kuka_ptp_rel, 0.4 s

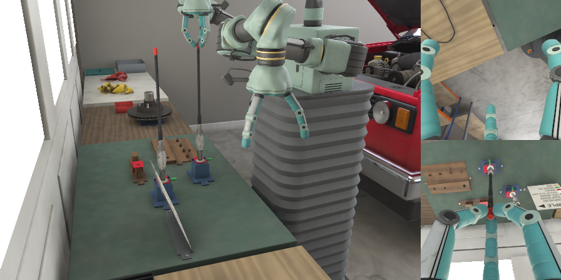R joints 115 18 -73 91 -123 147 153, 429 -54 491, 0 0 -100, 64 77 0, 10, tips 0 -13 147, 11 5 147, -11 8 147. L joints 100 -11 79 97 -56 -127 47, 444 443 345, 0 0 -100, 0 -100 0, 142, tips 0 82 147, 71 -41 147, -71 -41 147. Torso joints 490. Base. Camera 839 1120 617, -34 -87 -35, -93 36 0

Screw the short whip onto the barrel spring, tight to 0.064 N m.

R: PTP_REL {A1 0.95, A2 -0.07, A3 -0.41, A4 -0.94, A5 0.33, A6 0.33, A7 -0.92}
R: GRIP(14.3)
R: SET_thumb({thumb_x 0.0, thumb_y -0.9, thumb_z 0.0})
R: SET_index({index_x 0.9, index_y 1.9, index_z 0.0})
R: SET_middle({middle_x -1.0, middle_y -0.3, middle_z 0.0})
